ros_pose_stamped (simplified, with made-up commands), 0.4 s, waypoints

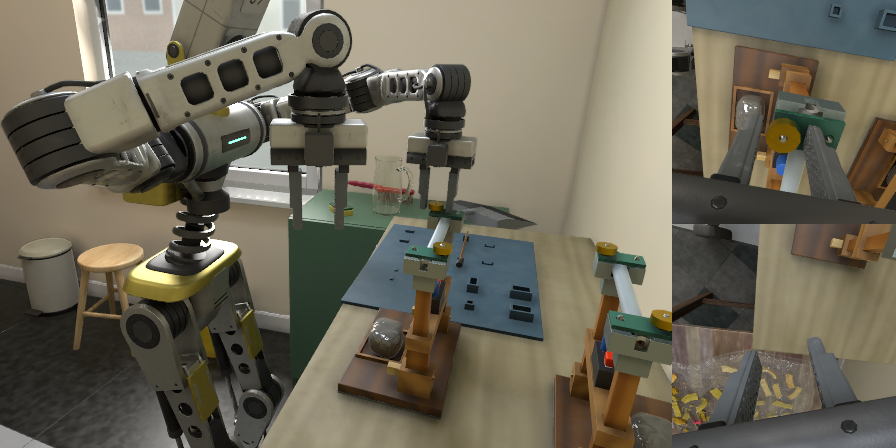R 401 -331 333, 1 0 -100, 94 35 1, 41. L 522 -25 275, 1 -1 -100, 99 -11 1, 36. Base. Camera 583 -865 532, -27 90 -34, 96 29 2
right_pose: {position: {x: 0.4006, y: -0.3311, z: 0.3327}, orientation: {x: 0.571, y: 0.821, z: 0.002, w: 0.002}}
right_gripper: {position: 0.0406}
left_pose: {position: {x: 0.5219, y: -0.0251, z: 0.2746}, orientation: {x: 0.745, y: 0.667, z: 0.000, w: 0.004}}
left_gripper: {position: 0.0362}
base: {forward: 0.0000, left: 0.0000, turn_left: 0.000}

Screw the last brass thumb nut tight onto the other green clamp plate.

right_pose: {position: {x: 0.4005, y: -0.3308, z: 0.3329}, orientation: {x: 0.571, y: 0.821, z: 0.002, w: 0.002}}
left_pose: {position: {x: 0.5217, y: -0.0254, z: 0.2745}, orientation: {x: 0.613, y: 0.790, z: -0.003, w: 0.004}}
